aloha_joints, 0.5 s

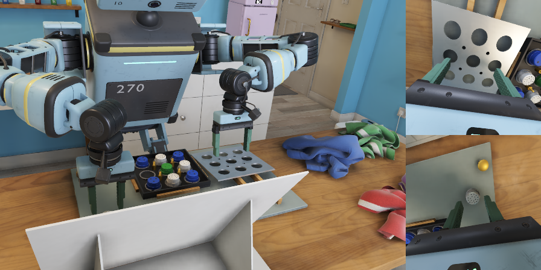R joints 128 36 -102 86 -84 84 -132, 581 -218 61, -1 -2 -100, 1 -100 2, 47. L joints 136 45 -109 127 86 -76 82, 432 179 62, 12 1 -99, 2 -100 0, 94. Torso joints 349. Base. Camera 1213 -309 557, -80 40 -44, 41 91 8
[2.371, 0.787, -1.901, 2.215, 1.503, -1.333, 1.436, 0.86, 2.227, 0.631, -1.774, 1.500, -1.474, 1.458, -2.299, 0.42, 0.349, 0.000, 0.000, 0.000]

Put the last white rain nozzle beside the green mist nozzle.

[2.371, 0.786, -1.900, 2.215, 1.503, -1.334, 1.437, 0.86, 2.200, 0.624, -1.781, 1.491, -1.492, 1.433, -2.298, 0.42, 0.349, 0.000, 0.000, 0.000]
